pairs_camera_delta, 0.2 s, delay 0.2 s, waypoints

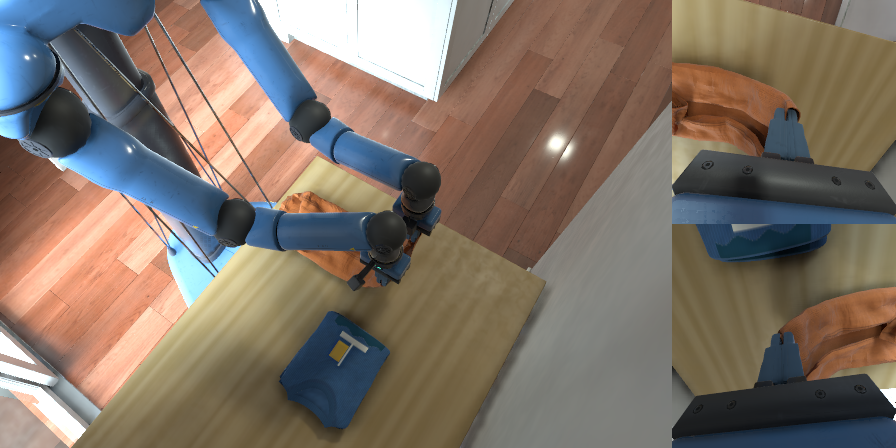R 108 120 1075, 7 48 88, -83 -46 32, 3. L 180 23 1119, 7 47 88, 83 46 -31, 3. Base. Camera 1135, -5 -46 -89

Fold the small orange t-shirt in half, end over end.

R: position x=-31 y=-26 z=-7 rotation rx=-3.0 ry=+3.7 rz=-2.3 grip=-1 | L: position x=-31 y=-26 z=-7 rotation rx=-3.2 ry=+4.3 rz=-2.1 grip=-2 | base forward=+1 left=+0 turn_left=+0.0
